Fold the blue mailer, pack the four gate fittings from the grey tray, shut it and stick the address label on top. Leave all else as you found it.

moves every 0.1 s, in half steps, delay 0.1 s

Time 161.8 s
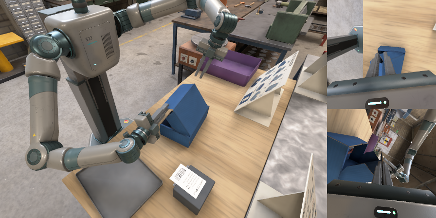C544 R503625385553499585465409521002e383640333 L544615429473596510587528460016e540542505

R506530499463500441500 L459514389504514501540e467518363
R506520499471500458500 L446520381502506500540e462524372
L439522378500502500540e458530371
R502504502492500489500 L449518403500500498540e462524398
L467512440498500498540
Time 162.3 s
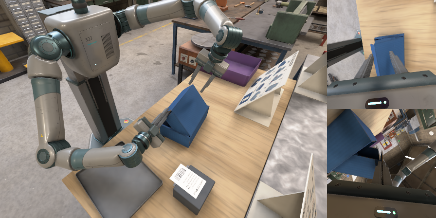C544 R504631384552499585435435539002e386646339 L536618407472594518580533451056e533545477

L487504478498498498529
hold
hold
hold
L498498502
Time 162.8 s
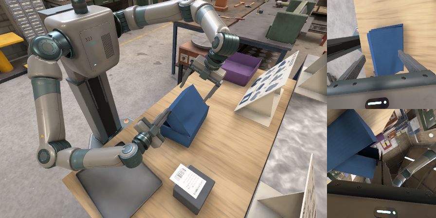C544 R504631384552499585434436540002e386647339 L533620399472594517581533451115e531546470

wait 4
L501498504
L503498506
hold
hold
hold
